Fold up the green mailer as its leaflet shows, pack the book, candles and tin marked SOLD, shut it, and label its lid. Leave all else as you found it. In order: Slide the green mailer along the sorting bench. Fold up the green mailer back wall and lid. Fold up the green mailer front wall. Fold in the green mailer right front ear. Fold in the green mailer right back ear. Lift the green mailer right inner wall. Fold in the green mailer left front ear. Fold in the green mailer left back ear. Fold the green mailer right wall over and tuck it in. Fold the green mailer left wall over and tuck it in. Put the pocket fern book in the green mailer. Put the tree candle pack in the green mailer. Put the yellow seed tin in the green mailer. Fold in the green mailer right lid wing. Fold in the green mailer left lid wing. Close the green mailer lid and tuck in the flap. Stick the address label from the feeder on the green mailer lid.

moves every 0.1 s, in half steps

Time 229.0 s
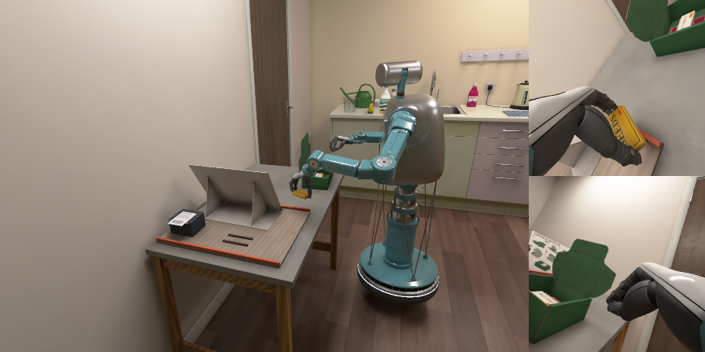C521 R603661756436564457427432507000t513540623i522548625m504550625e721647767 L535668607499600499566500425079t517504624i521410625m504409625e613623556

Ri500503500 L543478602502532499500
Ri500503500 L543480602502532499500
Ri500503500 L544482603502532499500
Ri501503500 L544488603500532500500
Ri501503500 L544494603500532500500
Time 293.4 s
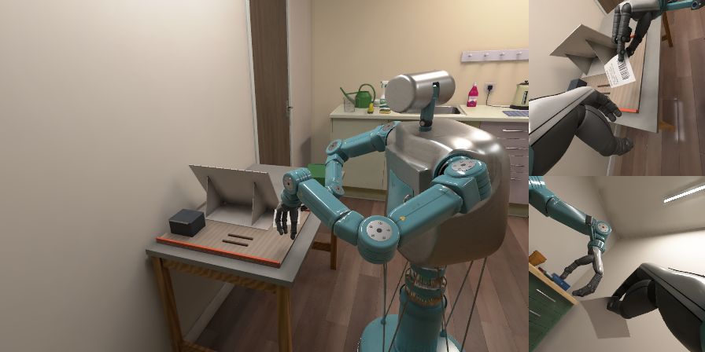C521 R523643522428541444468409475000t515541624i517552625m506545563e583622622 L512647486501598479543481412044t515483624i521424625m504424625e563614420

B481438500
B481436500
B480434500
B479433500
B479432500
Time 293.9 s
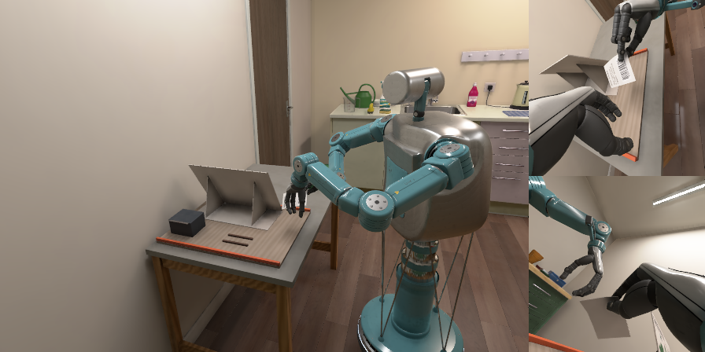C521 R534643559428541444468409475000t515541624i517552625m506545563e593622659 L523647523500598479543481412044t515483624i521424625m504424625e573614457

B479431500
B478431501
B478431501
B479431500
B479431500
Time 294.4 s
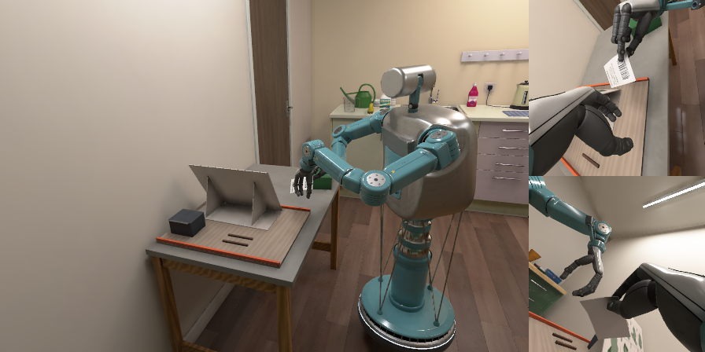C521 R544643594428541444468409475000t515541624i517552625m506545563e605622698 L533647558500598479543481412044t515483624i521424625m504424625e585614496

B479431500
B479432500
B479434500
B479435500
B480437500
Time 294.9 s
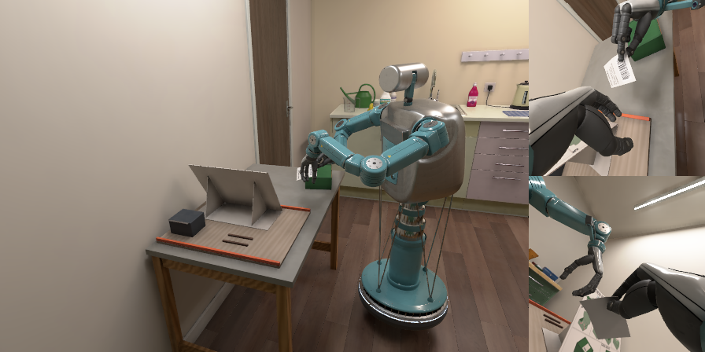C521 R555643633428541444468409475000t515541624i517552625m506545563e616622736 L544647596500598479543481412044t515483624i521424625m504424625e596614534

B481439500
B482441500
B483443500
B483446500
B484449500
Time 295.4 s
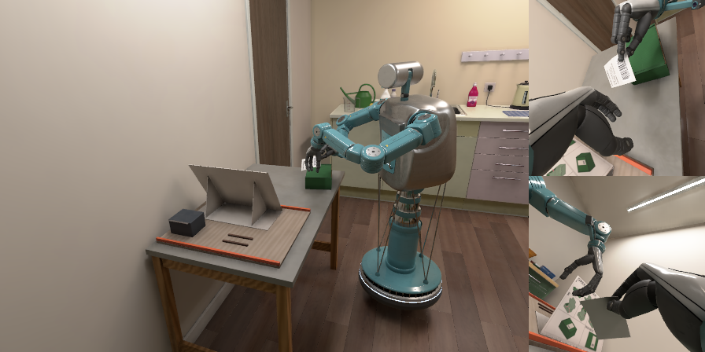C521 R565643666428541444468409475000t515541624i516552625m506545563e625622769 L554647630500598479543481412044t515483624i521424625m504424625e605614567

B485452500
B486455500
B487458500
B489462500
B490466500
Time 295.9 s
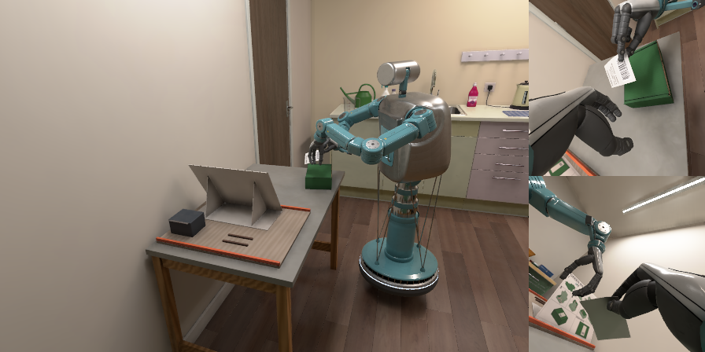C521 R573643694428541444468409475000t515541624i517552625m506545563e632622794 L562647658500598479543481412044t515483624i521424625m504424625e613614592

B491470500
B492474500
B493478500
B494483501
B496487501
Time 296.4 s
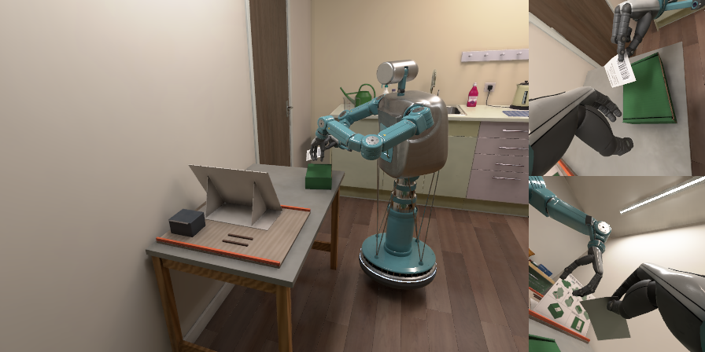C521 R577643707428541444468409475000t515541624i516552625m506545563e636622808 L566647671500598479543481412044t515483624i521424625m504424625e617614606

B497491500
B498495499
hold
hold
hold
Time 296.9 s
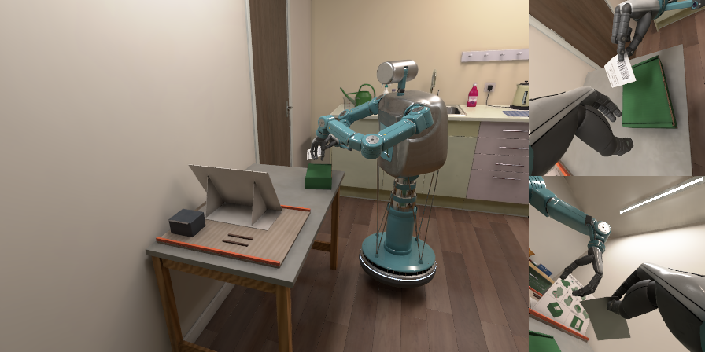C521 R578643711428541444468409475000t515541624i517552625m506545563e637622810 L567647674500598479543481412044t515483624i521424625m504424625e617614609

hold
hold
R503530496500490500500 L501510520
R506558494502478499500 L500522538
R507570496503474496500 L501528549
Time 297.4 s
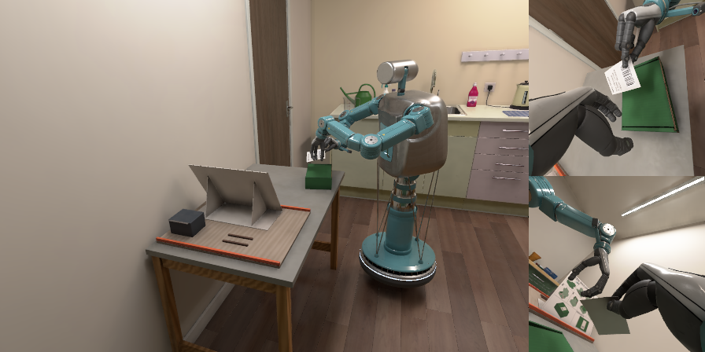C521 R579649710432541439470409472000t515541624i516552625m506545563e637623810 L567649678501598479543481412044t515483624i521424625m504424625e617615611

R508566498503478496500 L501526547500498500500
R509552500503488496500 L502526546
R511538503504496495500e497502495 L502526546
R513532507504498495500 L502526546
R511530508504500495500 L500524543
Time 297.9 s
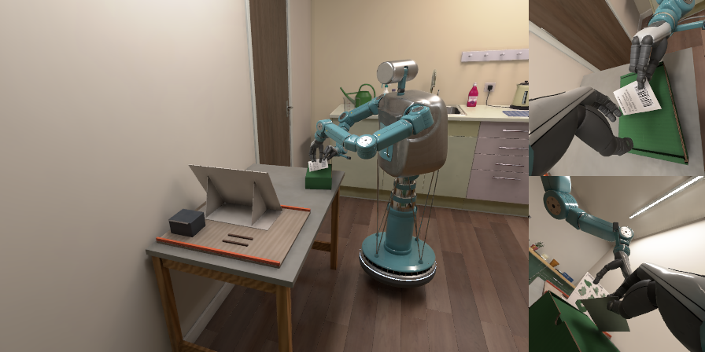C521 R582662710441545433470411466000t515541624i516552625m506545563e637625808 L567656691501598479544481412044t515483624i521424625m504424625e615618621

R509530504506500494500 L501516527
R506526503506500494500
R508524502504500495500 L500500500
R508522502504500495500
hold
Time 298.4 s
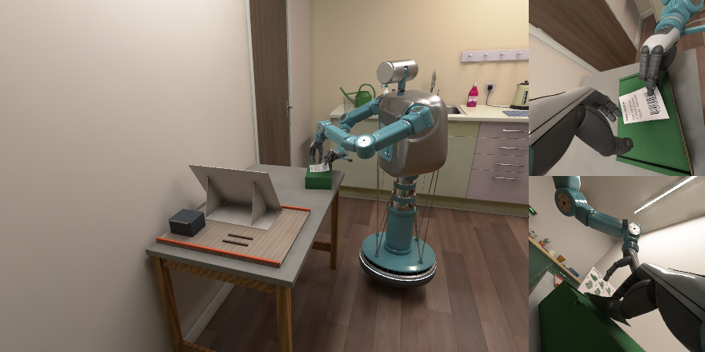C521 R584670711443551435466414462000t515541624i516552625m506545563e638626808 L567658694501598479543481412044t515483624i521424625m504424625e615619624

R500504500
hold
hold
hold
hold
hold
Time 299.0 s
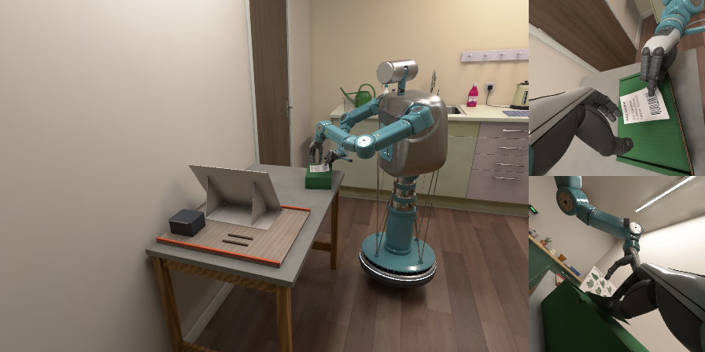C521 R584670711443551436466414462000t515541624i516552625m506545563e638626808 L567658694501598479543481412044t515483624i521424625m504424625e615619624

hold
hold
R500500500500506500500 L513516516
R500500500500512500500 L523532531
R502500499500514500500 L527538533
R500502500500514500500 L523536526
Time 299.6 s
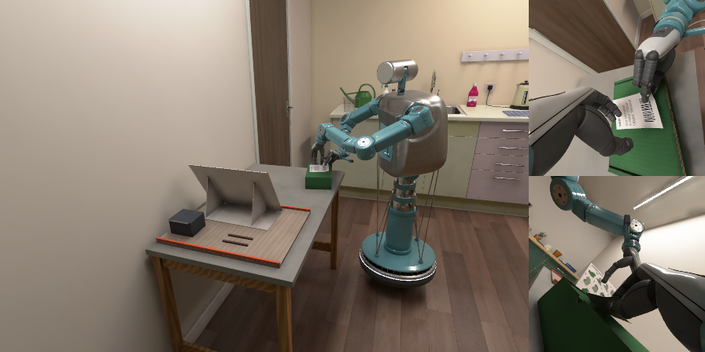C521 R584670711439551440463414464000t515541624i516552625m506545563e639628807 L571663699501598479543481412044t515483624i521424625m504424625e616622627

L516536517
R500500500 L510534510
L506530506
L503524501
L500522500
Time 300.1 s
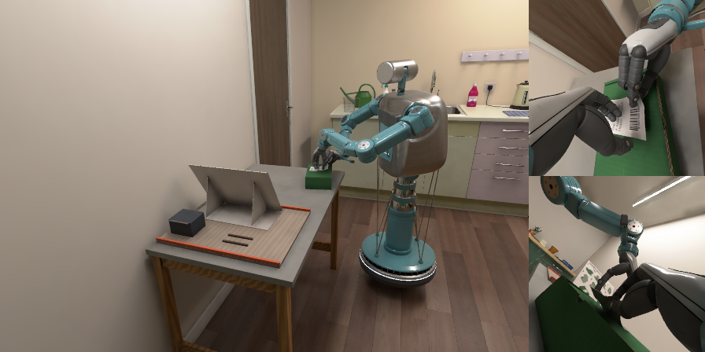C521 R584671711437551442462414465000t515541624i517552625m506545563e640629807 L573671702501598479543481412043t515483624i521425625m504424625e617626628

Ri501491497 L501524497
Rt502510496i502490496 L500522496i500497501
Rt502512495i502490496
Rt502515495i502490496 Li500494502
Li500493502
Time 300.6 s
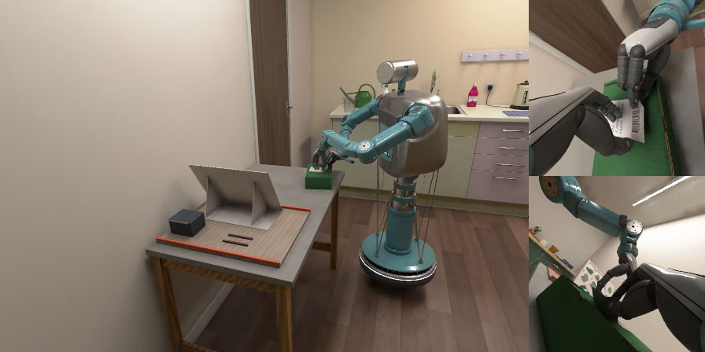C521 R584671711437552442462414465000t515540624i517551625m506545563e640629807 L573672703500598481543483412042t515483624i521428624m504424625e618627628

Rt501511496i501493497 L502518492i500492502
R502494499t500503499i500497499 Li500491502
R502492499t500499500i500500499 Li500490501
R503490501t500498500i500501500 Li501489501
R505492504t501499499i500503500
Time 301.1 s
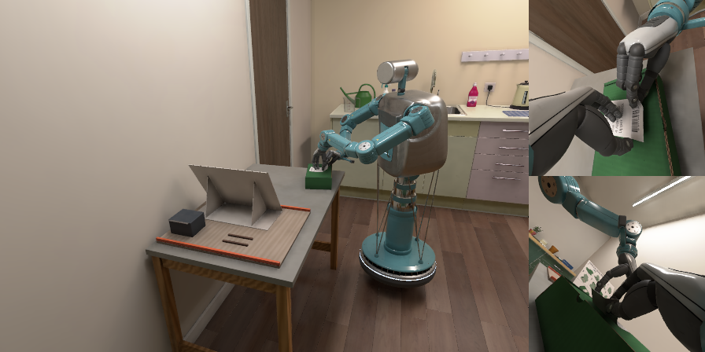C521 R584670711437552442462414465000t514536625i517551624m506545563e640629807 L573672702500598481543483412042t515483624i521427625m504424625e618627628

R510494510t501500499i499504501 Li501488501
R515496515t501499499i499507501m500500502 Li500488502
R518496517t501499498i499508500 Li500488502
R520496516500500500500t501500498m500499507
R520498516i499504500m500499504
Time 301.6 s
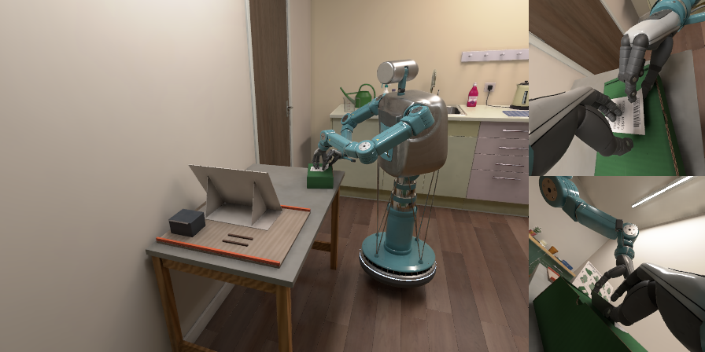C521 R587670714437551442462414465009t514528625i516559625m507544566e642628810 L574672703500598482543484411045t515483624i523422626m504424625e618627628

R520498516m500499507 Li498492500
R516496512t502504499m500500505
Rm500500505 Li497494500
Rt502505499
Rt502505499 Li497495501
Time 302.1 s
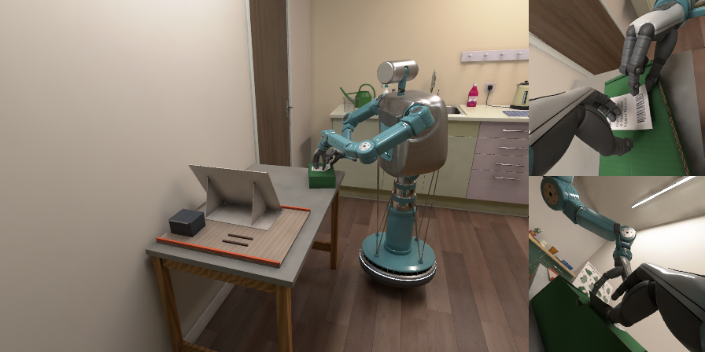C521 R589669716437551442462414465009t515529624i515561625m507544574e644627811 L574672703500598482543484411046t515483624i522421625m504424625e618627628

Rt502505499 Li497496501
Rt502505499 L497524490
L497526490i498497500
L499528489i499497500
L498530488i500497500
